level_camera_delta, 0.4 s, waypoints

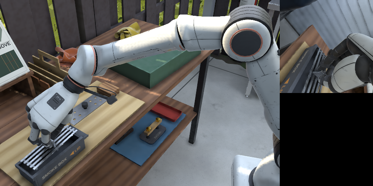R -284 637 605, -35 92 17, -56 -5 -83, 1, tips 21 54 177, 34 76 178, 8 77 178, -14 58 81, -30 58 74. Camera 750, 0 60 80, 100 0 0

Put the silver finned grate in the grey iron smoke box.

R500502496499500500499t501513495i498494498m500495497r500502498l501500500
